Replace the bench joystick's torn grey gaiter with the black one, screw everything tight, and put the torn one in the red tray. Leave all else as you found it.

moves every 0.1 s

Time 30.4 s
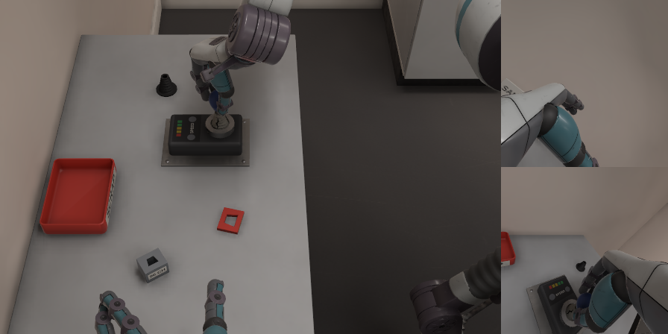C551 R483728482501600500444500583031t524529653i530577654m506583655e540609544 L472694357469506595592525528119t521513652i530370654m506370654e606766306

R505500501499454501500
R505500501500457501500
R505500502500462501500t496517496
R504500502499470500500
R503501501499479500500
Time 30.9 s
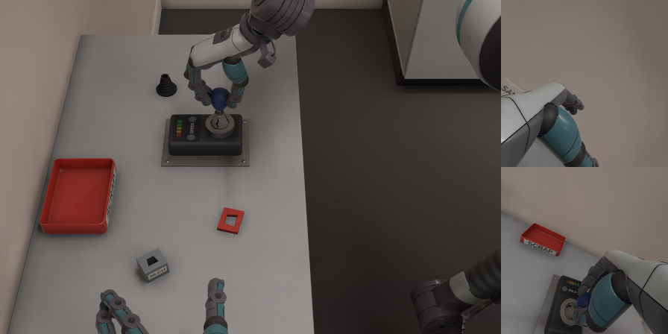C551 R485727482500600500404500527030t524530653i530578655m505583655e564618562 L472694357469506595592525528119t521513652i530370654m506370654e606766306

hold
R502502501500497500500m501492497
hold
hold
R501500501
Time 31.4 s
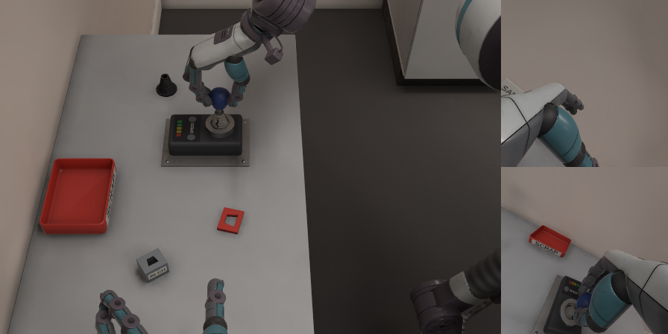C551 R485727482499600500402499517030t522530653i530578655m506584655e567619564 L472694357469506595592525528119t521513652i530370654m506370654e606766306

R501498500
R501494500
R501492501500501499500
R501489507501503499500
R503488515503506498500
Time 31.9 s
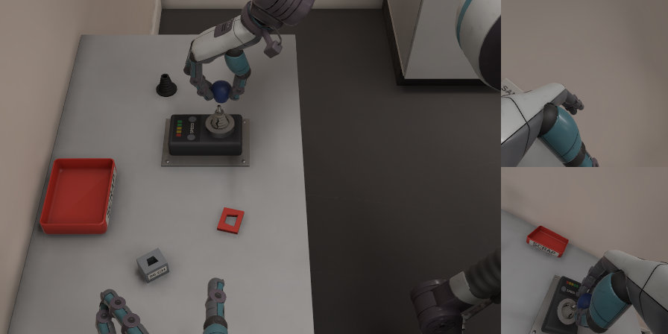C551 R486723484501600501402500520030t520529653i530577654m506584655e569616564 L472694357469506595592525528119t521513652i530370654m506370654e606766306

R506493526504509497500
R509500536505510497500
R512506545506512496500
R513510550507513496500
R512518548508514495500
